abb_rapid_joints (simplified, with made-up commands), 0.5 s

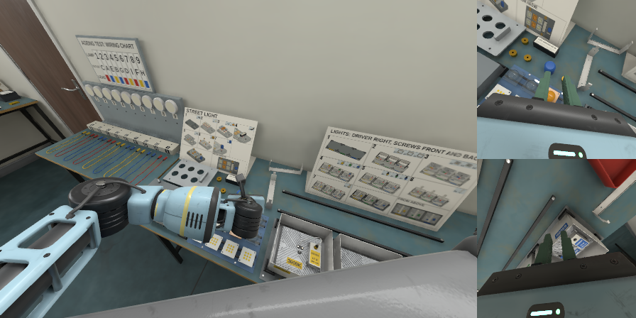R joints 60 107 -86 84 109 -67 41, 151 -702 127, -16 11 -98, -93 -36 11, 18. L joints 83 3 -104 101 19 -84 -81, 456 -85 140, 76 -13 -64, -18 -98 -2, 24. Torso joints 506. Base. Head -8 42. Camera 111 -12 638, 74 -10 -67, -14 -99 0
T_ROB_R: MoveAbsJ [59.5,106.7,-86.3,84.1,108.6,-67.4,41.0], v10, fine, tool0;
T_ROB_R: g_MoveTo 18.0;
T_ROB_L: MoveAbsJ [83.0,3.2,-104.3,100.6,19.2,-84.3,-81.4], v10, fine, tool0;
T_ROB_L: g_MoveTo 24.2;
Set_torso [506.4];
Set_base [0.0,0.0,0.0];
Set_head [-8.0,41.9];

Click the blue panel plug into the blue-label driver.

T_ROB_R: MoveAbsJ [57.7,107.1,-85.1,88.9,108.2,-71.3,75.0], v80, fine, tool0;
T_ROB_L: MoveAbsJ [83.1,3.2,-104.3,100.8,19.2,-84.4,-81.4], v10, fine, tool0;
Set_head [-8.1,41.8];
